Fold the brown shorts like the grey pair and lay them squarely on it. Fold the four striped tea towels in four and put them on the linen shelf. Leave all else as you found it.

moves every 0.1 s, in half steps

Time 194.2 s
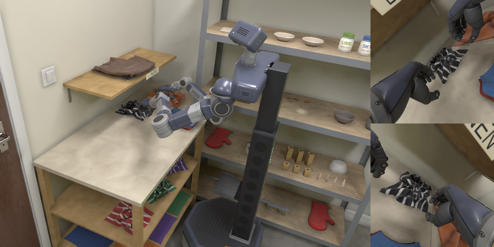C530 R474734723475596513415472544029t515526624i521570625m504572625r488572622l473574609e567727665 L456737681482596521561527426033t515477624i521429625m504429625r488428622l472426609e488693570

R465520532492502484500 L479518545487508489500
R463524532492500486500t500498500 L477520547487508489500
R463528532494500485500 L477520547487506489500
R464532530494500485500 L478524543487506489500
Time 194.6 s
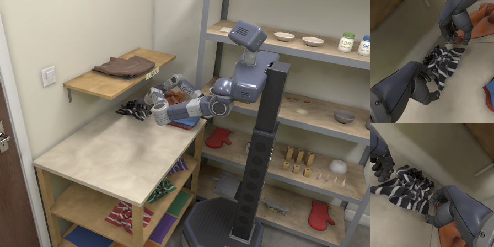C530 R465740730488599507412486545034t515523624i521571626m504572625r488572622l473574609e554720670 L451742691492599511559513420034t515478624i521429625m504429625r488428622l472426609e486685586

R469536525492500486500 L482528534487506491500
R481540515493500489500 L489532520490506492500
R493540506496500493500 L496536509492504494500
R499534498499500496500 L500536500
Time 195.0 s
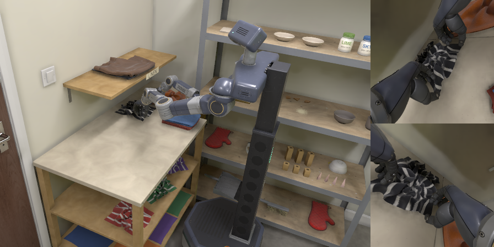C530 R462749733496600502411495546034t515523624i521571626m504572625r488572622l473574609e548715675 L449750696498600503556503418034t515478624i521429625m504429625r488428622l472426609e491685599

R501526498 L501528498
R501514498 L501514496
R501504498
hold
hold
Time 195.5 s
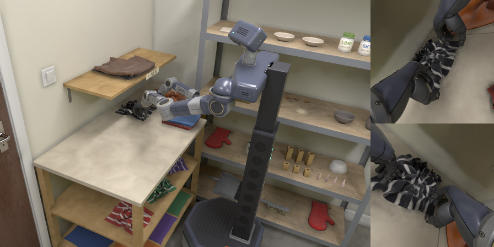C530 R462752733496600502411495546034t515523624i521571626m504572625r488572622l473574609e549716675 L449753695498600503557504418034t515478624i521429625m504429625r488428622l472426609e492686600

R502500499 L503502497
R502504499 L503504497
R502508499 L502506499
R502510499 L502506499
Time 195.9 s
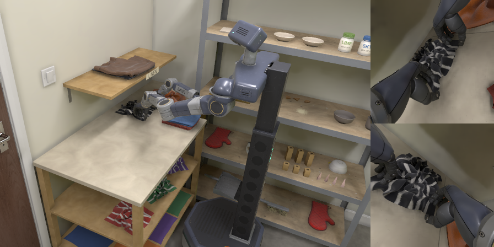C530 R462753733496600502411495546034t515523624i521571626m504572625r488572622l473574609e549716675 L449754695498600503557504418034t515478624i521429625m504429625r488428622l472426609e492687600

R501510498 L503508497
R501510498 L503508497
R501508498 L501506498
R502504499 L501506498
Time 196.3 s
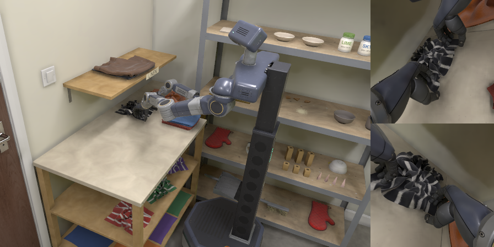C530 R462755733496600502411495546034t515523624i521571626m504572625r488572622l473574609e550716675 L449755696498600503557504418034t515478624i521429625m504429625r488428622l472426609e493687601

hold
hold
Rt500503501i500495500m500496500r500496500l500496500 Lt500496500i500504500m500504500r500504500l500504500
Rt500504500i500494499m500495500r500495500 Li500505500m500505500r500505500l500505500
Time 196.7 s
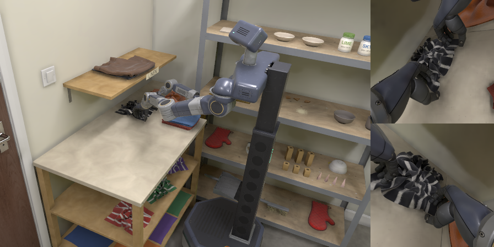C530 R462755733496600502411495546033t515523624i521570626m504571625r488571622l473573609e549716676 L449755696498600503556504418034t515478624i521430625m504429625r488429622l472426609e493687601

Ri500494500m500495500r500495500l500496500 Lt500495500r500505500l500505500
Rt500506500i500494500m500495500r500495500l500495500 Lt500495500i500505500m500505500r500505500l500505500
Rm500495500r500495500l500495500 Lt500495500i500505500m500505500r500505500l500505500
Ri500494500m500495500r500495500l500495500 Lt500494500i500505500m500505500r500505500l500505500
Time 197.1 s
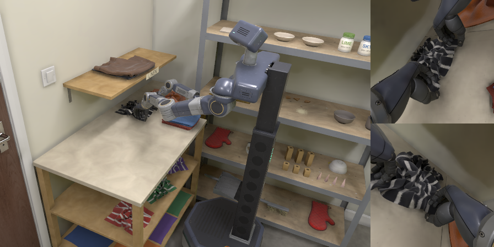C530 R462755733496600502411495546023t515526625i521563626m504564625r488565622l472567609e549716676 L449755695498600503556504418026t515477625i521436625m504436625r488436622l472433609e493687601

Rt500507500i500494500m500495500r500495500l500494500 Lt500493500i500505500m500505500r500505500l500505500
Ri500494500m500495500r500495500l500494500 Lt500493500i500505500m500505500r500505500l500505500
Rt500507499i500494500m500495500r500495500l500494500 Lt500492499i500505500m500505500r500505500l500505500
Rt500508499i500494500m500495500r500495500l500494500 Lt500492499i500506500m500505500r500505500l500505500
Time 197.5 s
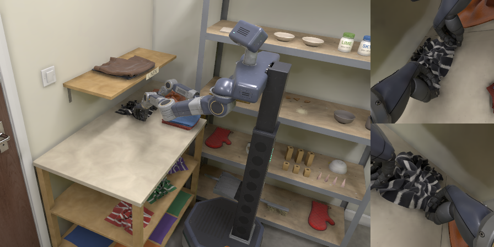C530 R462755733496600502411495546012t515530625i521556626m504558625r488559622l472560609e549716676 L449755695498600503556504418016t515473625i521442626m504442625r488442622l472439609e493687601

Rt500508499i500494499m500495500r500495500l500494500 Lt500492499i500506500m500505500r500505500l501505500
Ri500493499m500495500r500495500l500494500 L501506498i500506500m500505500r500506500l501505500
Rt500506500i500494499m500495500r500495500l500494500 Lt500493500i500507499m500505500r500506500l500505500
Rt500505500m500495500r500495500l500494500 Lt500493500i500507499m500505500r500506500l500505500
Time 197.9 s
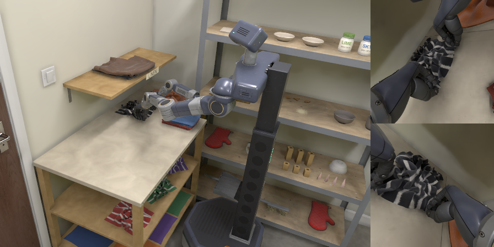C530 R462755733496600502411495546000t515536625i521549625m504553626r488553622l472553610e549716676 L449755696498600503557504418005t515468625i521448626m504448625r488448622l473445609e493688601

R501504498t500506500m500494500r500494500 Lt500493500m500505500r500505500l500505500
Rt500508500 Lt500492499m500505500l500504500
Rt500509499 Lt500491499
Rt500510498 Lt500490499m500502499
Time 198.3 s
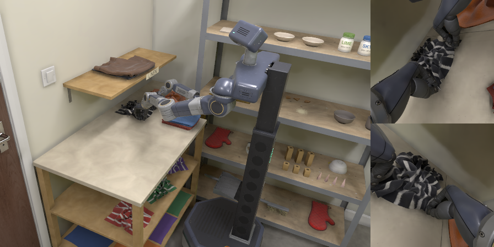C530 R462755733495600502411495546000t515538626i521548625m504547626r488547622l472549610e549716675 L449755696498600504556504418000t515465626i521454624m503451627r488453622l472450609e493687601

Rt501519493i499492497m500496498 Lt501487496i499503499m501504498
Rt503532485i498485493m501492495 Lt503473489i498510495m501508495
Rt506541477i497479489m501489493 Lt505461480i497517491m502512493
Rt506538478 Lt506460478i498519490m502513493
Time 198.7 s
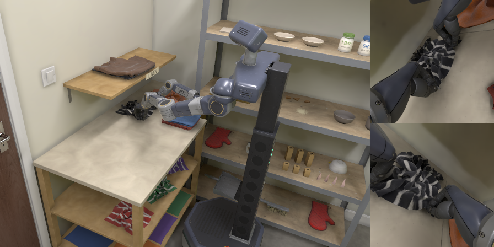C530 R462756733496600502411495546000t514544624i522549625m505546625r488547622l472549610e550716675 L449755696498600504556504418000t513461625i519453624m503451626r488453622l472451609e493688601

hold
Lt507463479
hold
Rt506533480
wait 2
R501496498 L503500495
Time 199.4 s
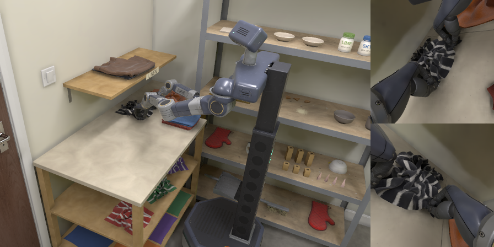C530 R462756733495600502411495546000t514546623i523549625m505546625r488547622l472549610e550716675 L449755696498600504556504418000t513457624i521454624m502452626r488453622l472451609e493688601

R503490497 L502496493
R503480495 L504486493e492490492
R506474492 L506478490e488488487
R508472490502500501500 L505474488502498501500e487492483
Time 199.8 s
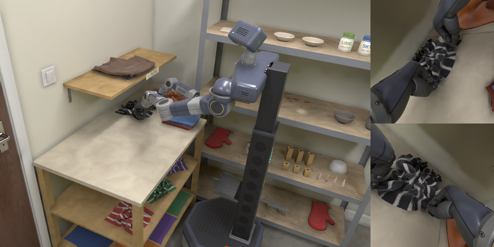C530 R462752732495600502411495546000t515546623i523550626m505546625r488547622l472549610e550716675 L449752694498600504557504418000t513456623i521454624m502452626r488453622l472451609e491686599

R508476490503500503500e501502487 L504478484505498503500e487496474
R505478488502500506500t500497501i498501500m499505501r500504500l501504500 L506478482505498505500t507466481
R505480486502500506500 L505480480505496503500
R505484488503500503500 L503484481504496501500
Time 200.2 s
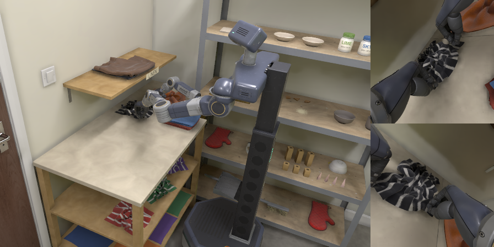C530 R463747730492600504412491546000t515543624i521553626m504549625r488550622l473552610e551718672 L450748691495600507559509420000t512452622i521454624m502451627r488453622l472451609e488685592

R504490491503500503500t501510496i499493497m500500499 L502488485502498501500t508471482
R503494495t501510496 L504494491
Rt501506497i500495498m500499499
R502500499t501502499i500497499m500499500
hold
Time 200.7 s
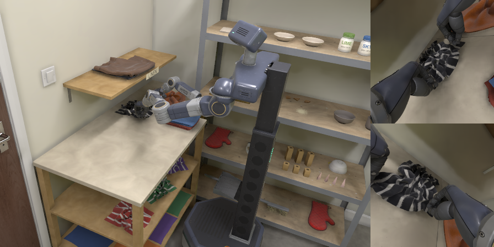C530 R463746729491599505412489546000t514544624i522552626m504550625r488551622l473553610e552719671 L450747690495600508559510420000t512452622i521455624m502451627r488453622l472451609e487685589

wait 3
Rt500503499
Ri500498499
hold
hold
R501498502
R499498504t500498500i500502501m500504501r500504500l499504500
R496500507499500498500t500486501i501513502m499515502r499515501l499510501
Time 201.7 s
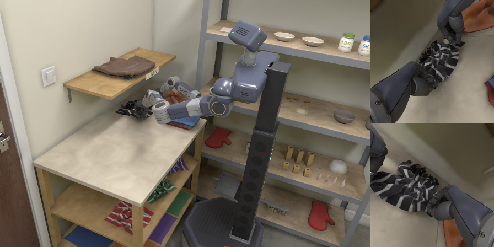C530 R463746730491599505412490546000t514543624i522554626m504551625r488552622l472554610e552718671 L450747690495600508559510420000t512452622i521455624m502451627r488453622l472451609e487685589

R494500508t500475501i502525502m499527503r500526501l499523500
R494498510498500499500t500474500i500523499m500519500r500520500l500519500
R494500510498498499500t500483499i499515498m501512498r501510499
R494500510499498498500i498505498m501506498r500505499l501508499
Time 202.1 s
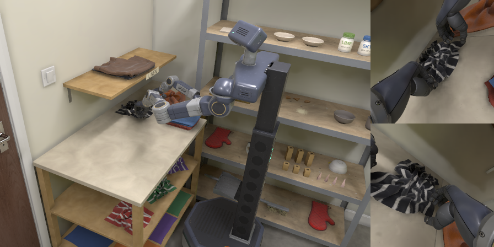C530 R461747732493600503411492545044t514517624i522577626m504574626r488574622l472575610e549716674 L450747690495600508559510420000t512452622i521455624m502451627r488453622l472451609e487685589

R494500510499500498500
R494500510499500498500
R494498508499500498500t501501501
R494498510499500498500i500499500
